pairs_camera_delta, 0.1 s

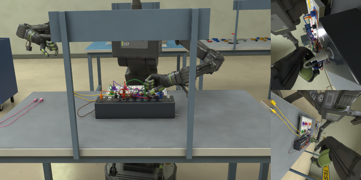R -433 -186 1447, 41 71 -57, 89 -17 42, 13, tips 15 27 124, 15 66 125, 6 43 74, -10 40 66, -22 39 59. L 39 19 1304, -84 53 -13, 32 28 -91, 0, tips 17 -36 106, 18 -57 109, 6 -45 62, -10 -42 56, -22 -42 51. Base. Camera 530, -2 -95 -31

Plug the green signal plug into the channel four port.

R: position x=+0 y=+0 z=+0 grip=-1 thumb thumb_x=+0 thumb_y=+0 thumb_z=+0 index index_x=+0 index_y=+0 index_z=+0 middle middle_x=+0 middle_y=+0 middle_z=+0 ring ring_x=+0 ring_y=+0 ring_z=+0 little little_x=+0 little_y=+0 little_z=+0 | L: position x=+0 y=+5 z=+1 rotation rx=+0.1 ry=+0.0 rz=-0.1 grip=-1 thumb thumb_x=+5 thumb_y=-28 thumb_z=-22 index index_x=+7 index_y=+28 index_z=-24 middle middle_x=+0 middle_y=+0 middle_z=+0 ring ring_x=+0 ring_y=+0 ring_z=+0 little little_x=+1 little_y=+1 little_z=+1 | base forward=+0 left=+0 turn_left=+0.0
